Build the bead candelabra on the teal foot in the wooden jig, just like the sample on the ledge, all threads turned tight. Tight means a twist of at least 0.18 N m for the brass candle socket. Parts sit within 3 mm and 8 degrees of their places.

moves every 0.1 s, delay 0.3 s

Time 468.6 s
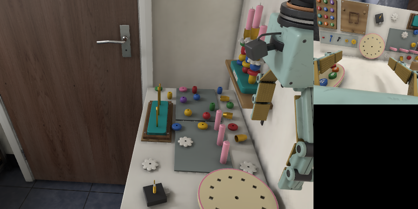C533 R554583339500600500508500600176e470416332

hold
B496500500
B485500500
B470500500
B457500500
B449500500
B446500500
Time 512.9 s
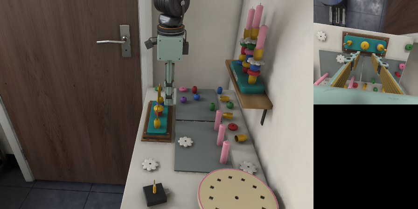C533 R514618455500600500508500600049e444456405

R528512551
R528513550
R527513548
R526512548502500498500
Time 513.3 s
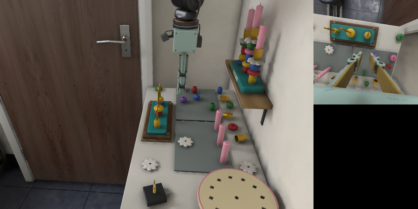C533 R526621474499600499508501600032e450475416

R524513543
R522514537
R515514526
R507514515
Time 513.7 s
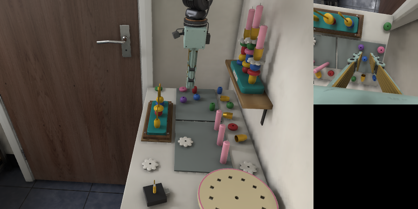C533 R537625494498600498508502600032e455501426

R503508506
hold
hold
hold
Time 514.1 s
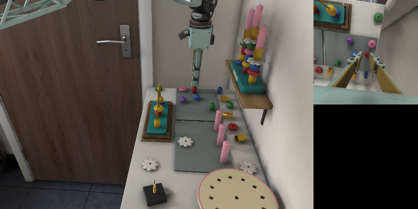C533 R542630503499600499508501600032e456516430

hold
hold
R501512501
R501524500
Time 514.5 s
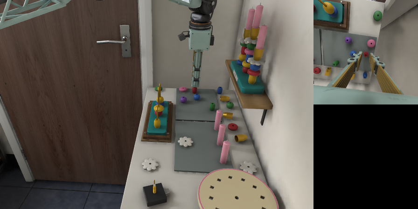C533 R543631504500600500508500600032e456514430

R500526500
R500516500
hold
R500504500
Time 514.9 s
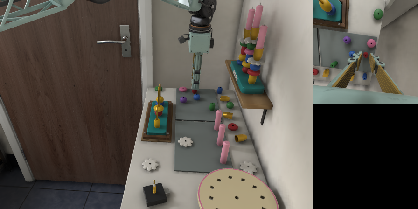C533 R543638504500600500508500600032e457520430

hold
R500500500500500500485
hold
hold
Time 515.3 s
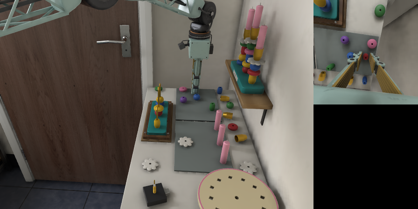C533 R543640504500600500508500600032e457520430

hold
hold
R500500500500500500492
hold
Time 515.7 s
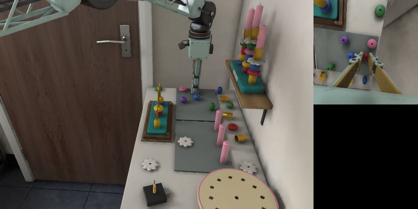C533 R543640504500600500508500600022e457521430

hold
R496488496
R490477492
R482469486
R476473480
R470473475
R467471473
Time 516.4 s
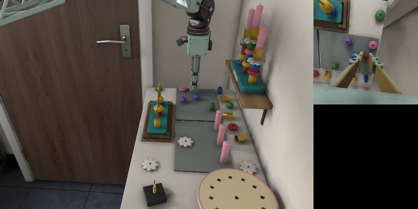C533 R539633500501600501508499600022e455505428

R466471472
R466472472
R466472472
R466472473
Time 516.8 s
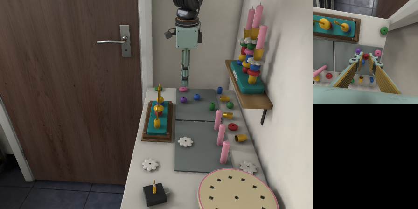C533 R526621489502600502508498600022e446477421

R467473473
R469476474
R474483478
R480492484
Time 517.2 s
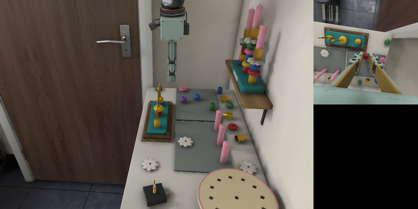C533 R511609477502600502508498600022e437455413

R489503491
R496509497
R500509500
hold
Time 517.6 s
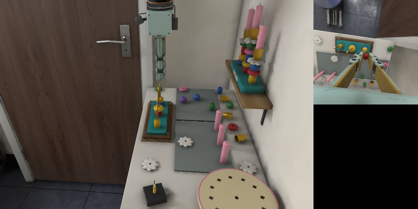C533 R502605470501600501508499600022e432446409

hold
hold
R500506500
R500513500
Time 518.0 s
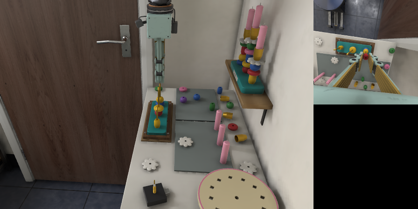C533 R502607470500600500508500600022e433448410

R500527500
R500536500
R500536500
R500526500
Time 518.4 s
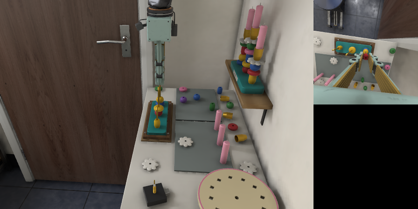C533 R502613470500600500508500600022e435451412

R500513500
hold
hold
hold
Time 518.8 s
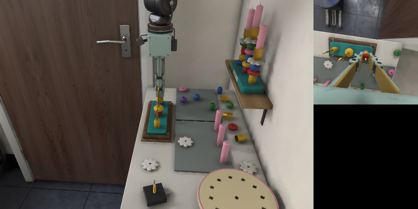C533 R502625470500600500508500600022e438458415

hold
R500500500
R500500500500500500510
R500500500500500500509
hold
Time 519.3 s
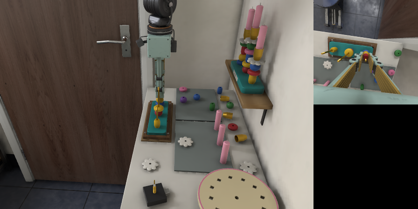C533 R502625470500600500508500600022e438458415

hold
hold
hold
R511489499
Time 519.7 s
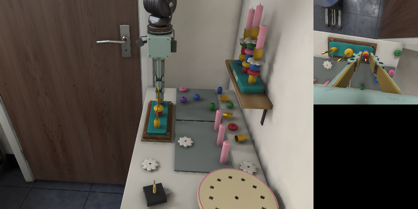C533 R502625470500600500508500600031e438458415

R523479499
R533475501500500500500
R538480507500501498508
R543490514499502494500
R545500520499502491500
